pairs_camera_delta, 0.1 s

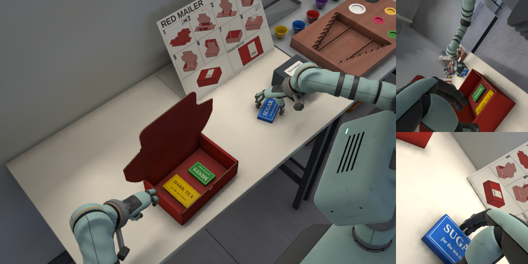R 240 -77 1430, 2 60 80, -91 -32 26, 67, tips 13 -1 104, 18 79 105, 3 79 105. L -127 188 1052, 8 32 94, -69 70 -18, 31, tips 13 -17 105, 18 -61 105, 4 -61 105. Base. Camera 1116, -1 -60 -80

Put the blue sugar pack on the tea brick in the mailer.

R: position x=+0 y=+0 z=+0 grip=-3 thumb thumb_x=+0 thumb_y=+3 thumb_z=+0 index index_x=+0 index_y=-3 index_z=+0 middle middle_x=+0 middle_y=-3 middle_z=+0 | L: position x=+0 y=+0 z=+0 grip=+1 thumb thumb_x=+0 thumb_y=+0 thumb_z=+0 middle middle_x=+0 middle_y=-1 middle_z=+0 | base forward=+0 left=+0 turn_left=+0.0
